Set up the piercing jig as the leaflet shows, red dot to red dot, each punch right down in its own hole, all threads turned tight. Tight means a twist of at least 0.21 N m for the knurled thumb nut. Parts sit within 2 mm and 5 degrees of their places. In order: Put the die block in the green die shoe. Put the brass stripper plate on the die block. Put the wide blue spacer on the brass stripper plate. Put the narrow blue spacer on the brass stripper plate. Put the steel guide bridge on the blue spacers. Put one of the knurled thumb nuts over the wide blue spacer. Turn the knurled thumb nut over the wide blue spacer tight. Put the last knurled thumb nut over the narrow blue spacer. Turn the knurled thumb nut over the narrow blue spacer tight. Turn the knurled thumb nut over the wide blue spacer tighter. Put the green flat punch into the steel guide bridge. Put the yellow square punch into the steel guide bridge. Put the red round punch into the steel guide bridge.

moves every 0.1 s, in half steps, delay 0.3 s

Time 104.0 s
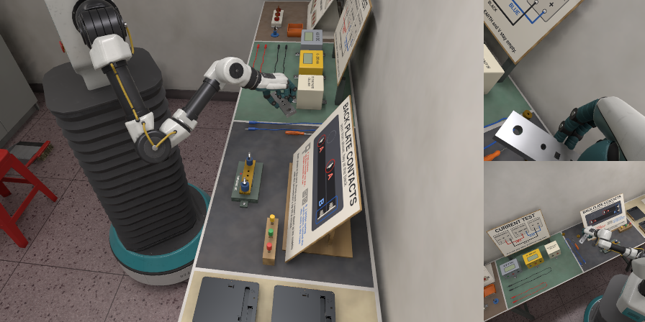C545 R515666477534594500592467522028t515525624i524568625m507568625r490543555l478542550e414664437

B491504471
B495502485
hold
hold
R501496502
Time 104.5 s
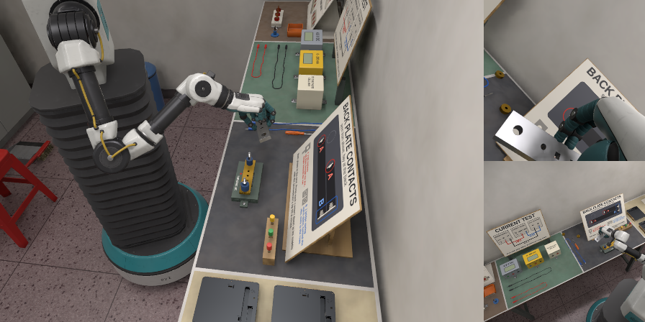C545 R502666459534594496594467509028t515525624i524568625m507568625r490543555l478542550e396664433

hold
hold
R490508490501506507500
R483526475504512517500
R474546462507518525500
